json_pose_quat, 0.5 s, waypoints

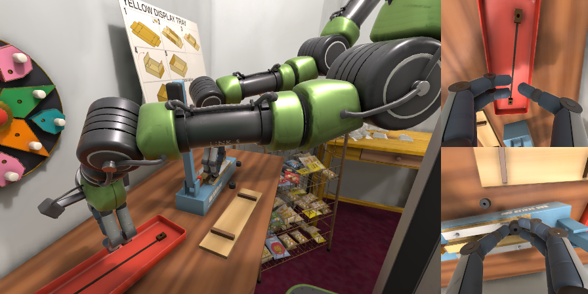R 509 65 85, 1 6 -100, 7 100 6, 14, tips 0 -16 145, 12 14 146, -12 15 146. L 589 389 78, 7 -2 -100, 93 -35 7, 9, tips 0 14 129, 12 -13 131, -12 -13 131. Base. Camera 296 620 382, 31 -88 -35, -94 -34 2
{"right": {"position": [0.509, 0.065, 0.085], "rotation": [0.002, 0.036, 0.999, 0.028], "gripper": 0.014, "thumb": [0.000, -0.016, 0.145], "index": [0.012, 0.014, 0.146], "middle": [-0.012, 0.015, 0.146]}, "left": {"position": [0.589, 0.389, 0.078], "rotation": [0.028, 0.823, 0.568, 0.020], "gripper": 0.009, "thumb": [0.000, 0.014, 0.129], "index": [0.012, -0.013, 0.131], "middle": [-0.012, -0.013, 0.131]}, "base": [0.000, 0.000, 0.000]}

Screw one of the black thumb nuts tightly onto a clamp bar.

{"right": {"position": [0.508, 0.066, 0.085], "rotation": [0.013, 0.587, 0.809, 0.019], "gripper": 0.000, "thumb": [0.000, -0.007, 0.141], "index": [0.012, 0.007, 0.143], "middle": [-0.012, 0.008, 0.143]}, "left": {"index": [0.012, -0.012, 0.130], "middle": [-0.012, -0.012, 0.130]}}
